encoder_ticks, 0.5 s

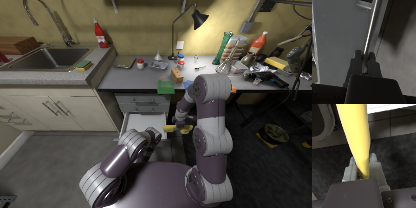R joints -6 39 -9 129 -1 21 -84, 401 -157 623, 0 0 -100, 100 1 0, 21. L joints -39 78 48 93 31 -86 -66, 331 115 391, 80 0 -60, -60 0 -80, 12. Torso joints 420. Base. Head 0 48. Camera 21 -1 1295, 67 0 -74, 0 -100 0
1984,2497,1941,3512,2039,2289,1090,21,1601,2936,2596,3111,2398,1065,1292,12,420,0,0,2048,2047,2594

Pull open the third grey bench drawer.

1984,2497,1940,3511,2039,2290,1090,19,1520,2923,2616,3144,2426,1106,1361,9,420,0,0,2048,2046,2594
